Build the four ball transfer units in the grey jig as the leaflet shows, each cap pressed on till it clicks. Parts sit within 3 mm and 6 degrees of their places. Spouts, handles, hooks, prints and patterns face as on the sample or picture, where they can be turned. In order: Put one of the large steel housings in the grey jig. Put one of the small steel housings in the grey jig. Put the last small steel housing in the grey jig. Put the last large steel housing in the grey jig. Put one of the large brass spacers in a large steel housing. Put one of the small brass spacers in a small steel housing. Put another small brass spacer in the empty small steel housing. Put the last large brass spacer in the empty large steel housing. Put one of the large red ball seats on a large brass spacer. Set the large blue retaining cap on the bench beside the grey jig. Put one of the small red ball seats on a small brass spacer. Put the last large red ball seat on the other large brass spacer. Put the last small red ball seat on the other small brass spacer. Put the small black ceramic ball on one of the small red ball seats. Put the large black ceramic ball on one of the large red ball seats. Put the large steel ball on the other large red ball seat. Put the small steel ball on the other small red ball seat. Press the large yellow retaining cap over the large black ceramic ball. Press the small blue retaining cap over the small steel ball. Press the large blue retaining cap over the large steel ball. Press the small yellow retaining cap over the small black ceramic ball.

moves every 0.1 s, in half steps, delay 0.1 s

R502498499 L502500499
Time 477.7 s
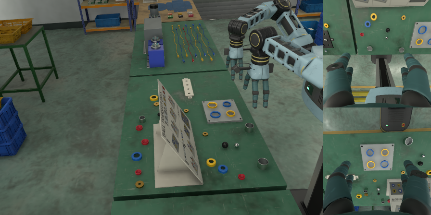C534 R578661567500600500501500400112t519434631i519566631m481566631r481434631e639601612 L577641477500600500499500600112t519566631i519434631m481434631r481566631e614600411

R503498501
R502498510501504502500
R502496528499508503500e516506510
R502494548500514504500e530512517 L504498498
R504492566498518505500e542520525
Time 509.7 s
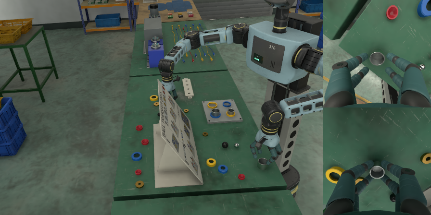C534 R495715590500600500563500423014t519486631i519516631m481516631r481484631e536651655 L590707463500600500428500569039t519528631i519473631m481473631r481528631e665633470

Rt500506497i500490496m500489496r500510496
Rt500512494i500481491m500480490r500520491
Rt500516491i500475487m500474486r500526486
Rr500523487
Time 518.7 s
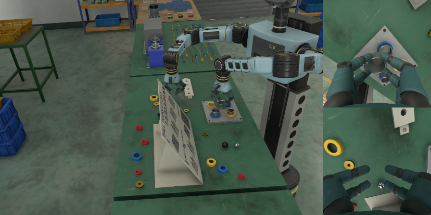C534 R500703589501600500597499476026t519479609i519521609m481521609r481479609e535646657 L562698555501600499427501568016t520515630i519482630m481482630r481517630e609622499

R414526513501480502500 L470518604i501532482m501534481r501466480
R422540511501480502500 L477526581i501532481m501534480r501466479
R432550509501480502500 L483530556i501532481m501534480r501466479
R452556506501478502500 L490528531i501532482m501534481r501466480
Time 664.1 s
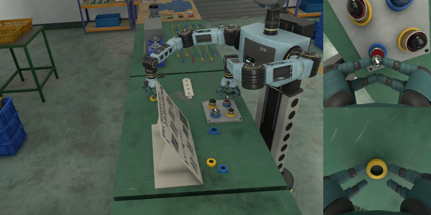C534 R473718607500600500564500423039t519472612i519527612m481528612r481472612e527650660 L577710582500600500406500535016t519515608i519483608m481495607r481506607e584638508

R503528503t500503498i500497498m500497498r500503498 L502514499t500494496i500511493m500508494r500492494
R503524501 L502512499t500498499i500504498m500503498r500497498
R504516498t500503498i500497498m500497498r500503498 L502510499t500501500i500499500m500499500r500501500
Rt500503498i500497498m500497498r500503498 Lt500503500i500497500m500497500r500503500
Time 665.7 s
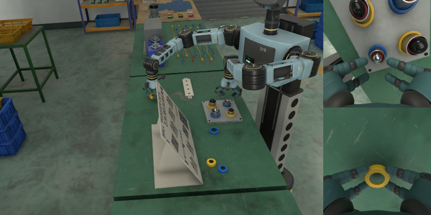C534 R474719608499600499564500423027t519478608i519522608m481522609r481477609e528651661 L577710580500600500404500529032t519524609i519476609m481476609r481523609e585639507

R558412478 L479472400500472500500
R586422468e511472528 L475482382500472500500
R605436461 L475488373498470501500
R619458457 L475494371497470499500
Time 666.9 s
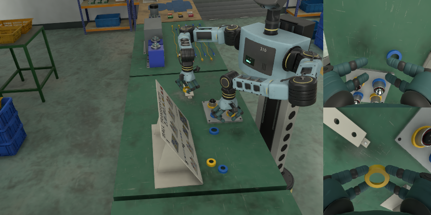C534 R524701588499600500564501423027t519478608i519522608m481522609r481477609e529646666 L563705521500600501402500480032t519524609i519476609m481476609r481524609e617635471

R629504455 L473498372498470501500
R621508456 L473500372498470501500e532500488
R610512461 L473500372498470501500e523500492
R589516469 L471500373498470501500e515498495
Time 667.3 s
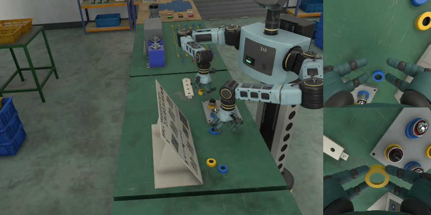C534 R545702581499600500564501423027t519478608i519522608m481522609r481477609e525648656 L558705500500600501407500463032t519524609i519476609m481476609r481524609e626636467

R567520478499502498500 L471502373498470501500
R541520488 L471506373498472501500
R522518495 L472514374498472501500
R508514499 L475524386498472501500
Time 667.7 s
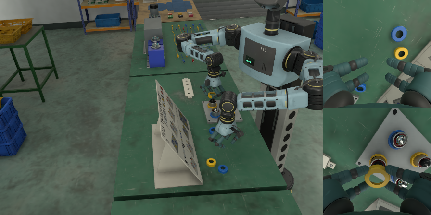C534 R555705577499600500563501422027t519478608i519522608m481522609r481477609e523651646 L553706478500600501414500448032t519524609i519476609m481476609r481524609e628636466

R504508500 L478534402498470501500
L483542429498470501500
L488546455498472501500
R501500502 L493540479496476502500
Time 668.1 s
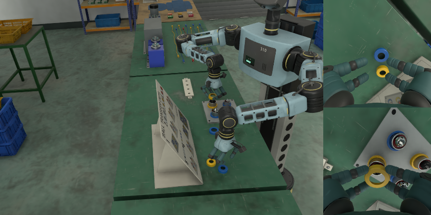C534 R556706577500600500563500422027t519478608i519522608m481522609r481477609e523652646 L550711462500600501424501434032t519524609i519476609m481476609r481524609e625639467

L498528495498482501500
L498516501498490501500
hold
hold
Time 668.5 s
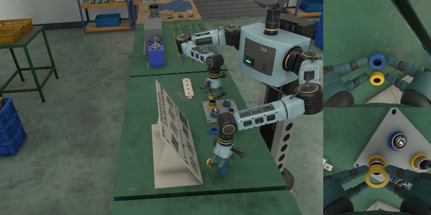C534 R556707577500600500563500422027t519478608i519522608m481522609r481477609e523652646 L549716460500600500431500427032t519524609i519476609m481476609r481524609e623642468

hold
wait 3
R500500504i500487493r500514491 L502498504
hold
hold
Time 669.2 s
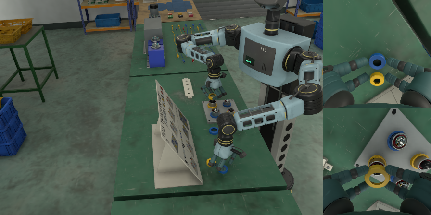C534 R555707577500600500563500422027t519478608i519522608m481522609r481478609e523652646 L549717461500600500431500427032t519524609i519476609m481476609r481524609e623642468

hold
hold
R500510500t500512493i500481487m500481486r500520485 L503506501
R500522500499500498500t500515490i500477482m500477481r500524480 L502512499
R501530502i500477481 L502520499
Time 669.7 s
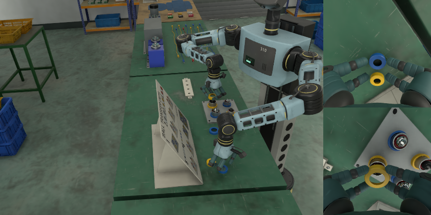C534 R555707577500600500563500422026t519479608i519521608m481522609r481478608e523652646 L549717461500600500431500427032t519524609i519476609m481476609r481524609e623642468

R501530502m500477480 L501524502
R501526502 L501526502
R501520502 L503522501
R501516502 L503514501
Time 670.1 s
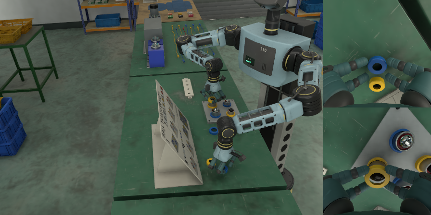C534 R555712577501600500563500422025t519479607i519521608m481522608r481478608e524655647 L549721460500600500431500427032t519524609i519476609m481476609r481524609e622644468

R502514504
R501516502
R501518502
R501520502
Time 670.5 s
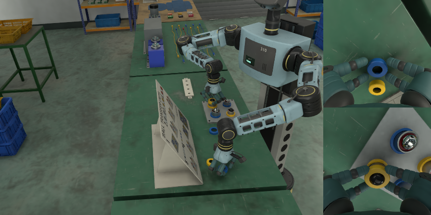C534 R555714577500600500563500422025t519479607i519521608m481521608r481478608e524656647 L549722460500600500431500427032t519524609i519476609m481476609r481524609e622645468

R501526502 L501500502499500498500
R501530502t500515489m500477482r500523481
R501528502
R500528504
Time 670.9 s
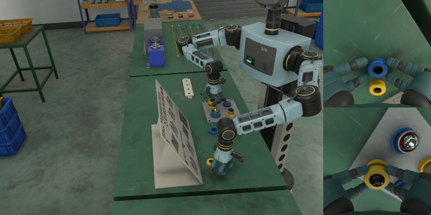C534 R555715577500600500563500423024t519479607i519520607m481521607r481478607e524656647 L549723460500600500431500427032t519524609i519476609m481476609r481524609e622645469

R500524504
R500516504
R500506504
R500496504e498492501
R500490504
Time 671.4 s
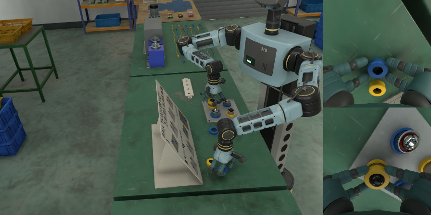C534 R555715577500600500563500423025t519479607i519520607m481521607r481478607e524656647 L549723460500600500431500427032t519524609i519476609m481476609r481524609e621645469

R500488504
hold
R502492504 L502496504
hold
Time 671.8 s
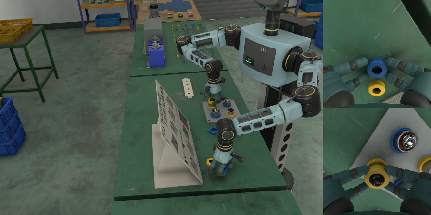C534 R555714577500600500563500422025t519479607i519521607m481521607r481478607e524655647 L549723460500600500431500427032t519524609i519476609m481476609r481524609e622645469

hold
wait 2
R502498504t500512491i500481485m500480485r500521485 L502502504t500495500i500505500m500505500r500495500
R502502504501500502500t500509494i500485491m500485491r500516491 L502504504499500503500
Rt500503498i500495497m500495497r500506497 Lt500495500i500505500m500505500r500495500
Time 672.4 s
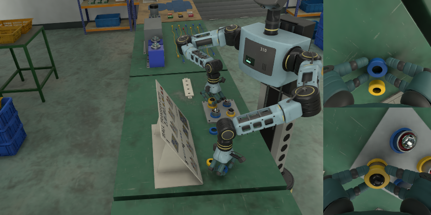C534 R555714577500600500563499422025t519479607i519521607m481521607r481478607e524655647 L549723460500600500431500427028t519522609i519478609m481477609r481522609e622645469

R502504504t500499500i500501500m500501500r500499500 Lt500495500i500505500m500505500r500495500
Rt500498500i500502500m500502500r500499500 L501498502500500500500t500495500i500505500m500505500r500495500
Rt500497502i500502501m500502501r500498502 Lt500499499i500503499m500502499r500498499
R501500502t500495504i500503503m500503503r500496504 Lt500496497i500508495m500508495r500493495
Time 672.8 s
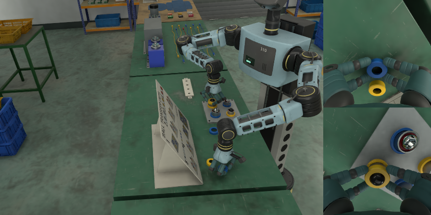C534 R555714577500600500563500422031t519477608i519524608m481524608r481476608e524655646 L549723460499600500431499427019t519517610i519482610m481481610r481518610e622645468

Rt500495504i500504504m500504504r500495505 Lt500493493i500513490m500513490r500488490
Ri500504504m500504504 Lt500491494i500514490m500514490r500486490
Rt500499501i500502502m500502502r500500501 Lt500492495i500512492m500512492r500488492
Rr500501499 Lt500493496
Rm500499500 L503500501
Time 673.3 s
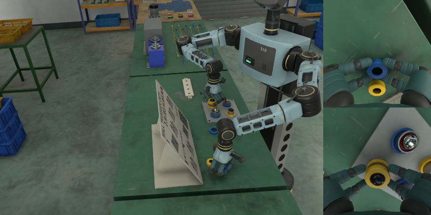C534 R555715577500600500563500422040t519472612i519528612m481528613r481472612e524655646 L549723460500600500431500427017t519517607i519484608m481484608r481517608e622645469

Rm500499499
hold
L503500501
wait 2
R501488502500496500500 L503488501
R498476501500494500500 L503476503500498500500
R490458498500490500500 L503454507500496500500
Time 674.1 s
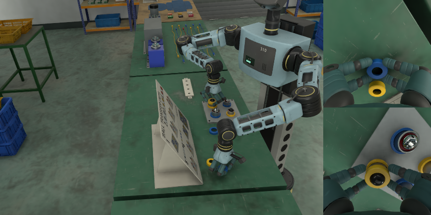C534 R555714577500600500563500423040t519472612i519528612m481527612r481473612e524655646 L549723460500600500431500427017t519517607i519484608m481484608r481517608e622645469

R478444495500488500500 L506436517500494500500
R450440487500486500500 L510422542500494500500
R425446479500484500500 L515420568500492500500
R404460473500484500500 L521432596e517466494
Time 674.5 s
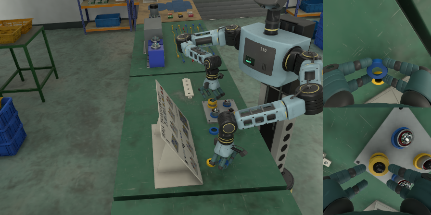C534 R552706576500600500568500427040t519472612i519528612m481527612r481473612e523651647 L550714463499600500433499426017t519517607i519484608m481484608r481517608e625641467

R396472470500484500500 L526448611501494497500e512472497
R394482469498486501500 L529466623501494497500e506476499
R394488469498486501500 L531480627502492499500
R402494472499486503500 L532490630502492499500
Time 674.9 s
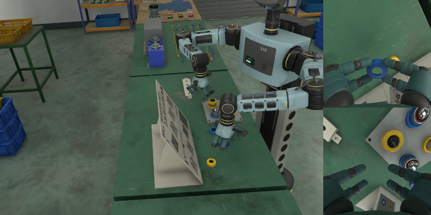C534 R533700570501600500575499434040t519472612i519528612m481527612r481473612e523648646 L554704482500600499436499423017t519517607i519484608m481484608r481517608e628635466

R417498476499484503500 L531496631502494499500
R440500483499486503500 L531498631502494499500
R458500490 L531500631502494499500
R478500495 L531500633502494499500
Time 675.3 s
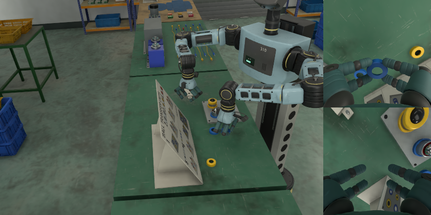C534 R521700567501600500580499440040t519472612i519528612m481527612r481473612e522647643 L558703500499600499439499421017t519517607i519484608m481484608r481517608e626634467

L531500633502494499500
L531500633502494499500e439492530
L531500631502492499500e433490537
Re499494498 L531500631
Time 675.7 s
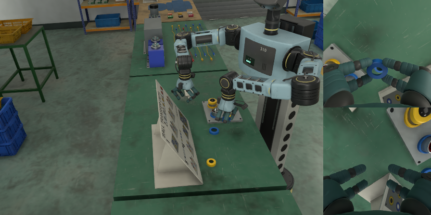C534 R517700566500600500581500441040t519472612i519528612m481527612r481473612e522647642 L563703522500600499442499418017t519517607i519484608m481484608r481517608e618634471

L531500631502494499500
R503498501500498500500 L531500631502494499500
L532502630503492501500
L532504630
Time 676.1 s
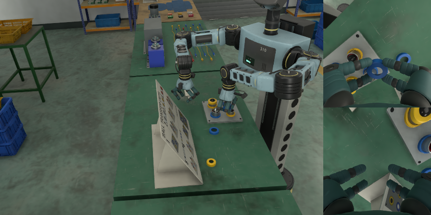C534 R518700566500600500581500442040t519472612i519528612m481527612r481473612e522647642 L568703546500600499446499416017t519517607i519484608m481484608r481517608e602632482

L532506628503494501500
L529508623502494499500
L526510611502492499500
L522516589
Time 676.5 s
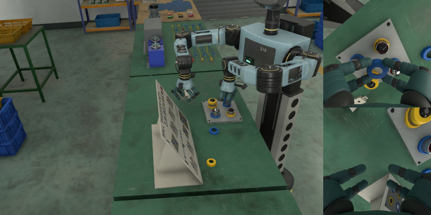C534 R518700566500600500582500442040t519472612i519528612m481527612r481473612e522647642 L572704564500600499449499414017t519517607i519484608m481484608r481517608e593633493

L519520566503494501500
L511520539503494501500
L506518519
L502512505
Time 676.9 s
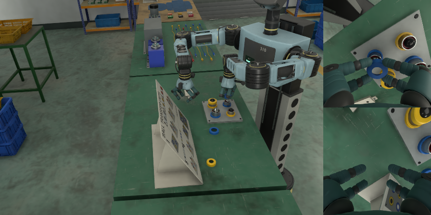C534 R517700566500600500582500442040t519472612i519528612m481527612r481473612e522647642 L575707577500600500452500412017t519517607i519484608m481484608r481517608e586636503

L503508501
L502504499500500500500
hold
hold
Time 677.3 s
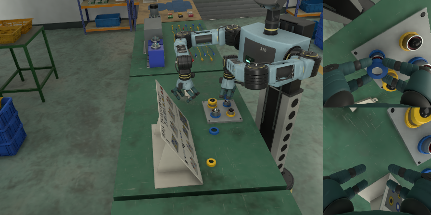C534 R517700566500600500582500442040t519472612i519528612m481527612r481473612e522647642 L575709578500600500453500412017t519517607i519484608m481484608r481517608e586637504

hold
hold
hold
R503498497 L504498498
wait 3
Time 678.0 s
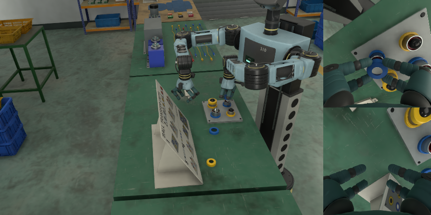C534 R517700566500600500582500442040t519472612i519528612m481527612r481473612e522647642 L575709578500600500453500412017t519517607i519484608m481484608r481517608e586637504

hold
L502508499t500489493i500518485m500517486r500482487
L502516499t500486490i500521480m500521481r500479482
L504524498t500486489i500521479m500521480r500478481
L504524500
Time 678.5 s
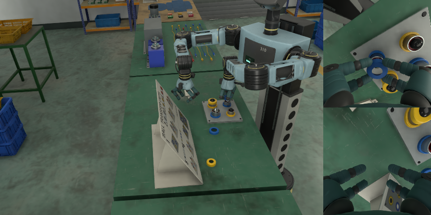C534 R518700566500600500582500442040t519472612i519528612m481527612r481473612e522647642 L575711577500600500453500412016t519516607i519484608m481484608r481517608e586637504

L504520500
L503516501
L502514499
L502512499
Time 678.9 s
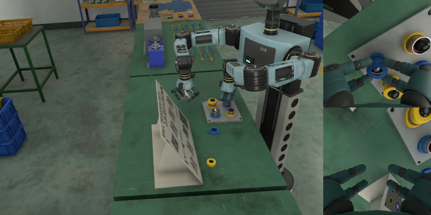C534 R517700566500600500582500442040t519472612i519528612m481527612r481473612e522647642 L576714578500600500453500412016t519516607i519484608m481484608r481517608e586639505

L502514499
L502516499
L502518499
L502524499
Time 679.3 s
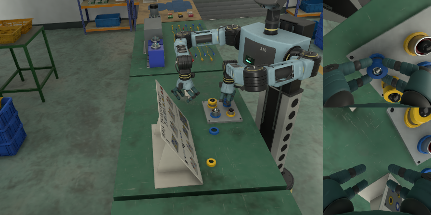C534 R518700566500600500582500442040t519472612i519528612m481527612r481473612e522646642 L575716578500600500453500412016t519516607i519484608m481484608r481517608e585640505

L502526499
L502528499
L502528499
hold
L502518499
L502508499
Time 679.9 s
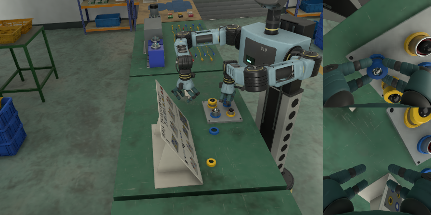C534 R518700566500600500582500442040t519472612i519528612m481527612r481473612e522647642 L575716578499600500453500412016t519516607i519484607m481484607r481517607e585640505

L502498499
L502490499
L502488499
hold
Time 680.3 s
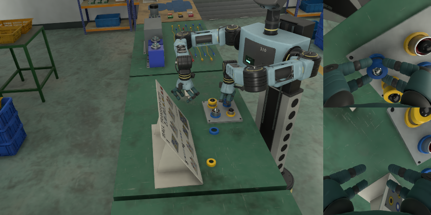C534 R517700566500600500582500442040t519472612i519528612m481527612r481473612e522647642 L575715578500600500453500412016t519516607i519484607m481484607r481517607e585640505

hold
hold
hold
L504500498t500487490i500520483m500520483r500480482
L504502498t500490494i500515489m500515489r500485489
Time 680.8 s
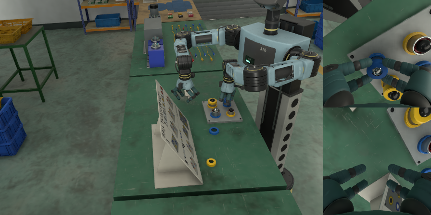C534 R517700566500600500582500442040t519472612i519528612m481527612r481473612e522647642 L575714578500600500453500412016t519516607i519484607m481484607r481517607e586639505

L504504498t500497498i500506497m500506497r500494497
L502504499t500501500i500499500m500499500r500501500
Lt500503500i500497500m500497500r500503500
Lt500505500i500495500m500495500r500505500
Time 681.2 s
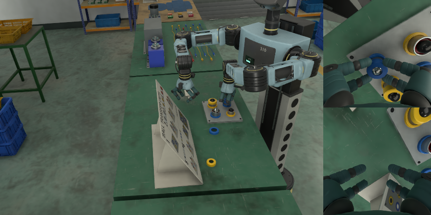C534 R517700566500600500582500442040t519472612i519528612m481527612r481473612e522647642 L575715577500600500453500412019t519518607i519482608m481482608r481518608e586640505

Li500497499
Li500498499
Lt500501500i500498500
Lt500501501i500498501m500499501r500501501
Lt500501501m500498501r500502501
Li500498501
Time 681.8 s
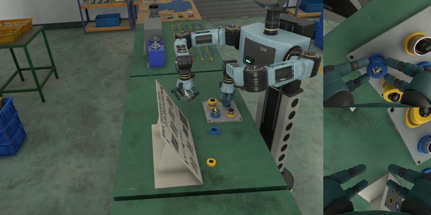C534 R517700566500600500582500442040t519472612i519528612m481527612r481473612e522647642 L575715577500600500453500412029t519523608i519477608m481477608r481523609e586640505

L504494500t500501501
L504484498500496500500i500499501
L500470489500494500500
L493458475500490500500
L485456447500488500500t500501501i500499501m500499501r500501501
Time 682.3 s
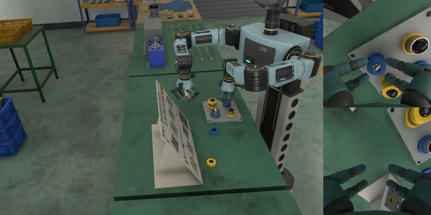C534 R517700566500600500582500442040t519472612i519528612m481527612r481473612e522647642 L575712577500600500455500411031t519524609i519476609m481476609r481524609e586639504

L475462419500486500500
L467472394500486500500t500501500
L464480380500486500500
L461488375500486500500
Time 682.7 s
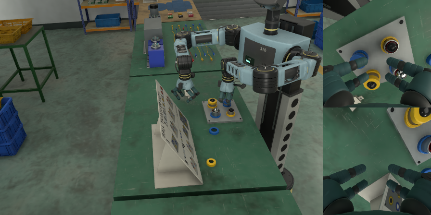C534 R517700566500600500582500442040t519472612i519528612m481527612r481473612e522647642 L571706563500600500462500408033t519525610i519475610m481476609r481525610e592635494

L461494375500486500500
L459498376498486501500
L459498376498486501500e562494448
R506500495 L458500374498486501500
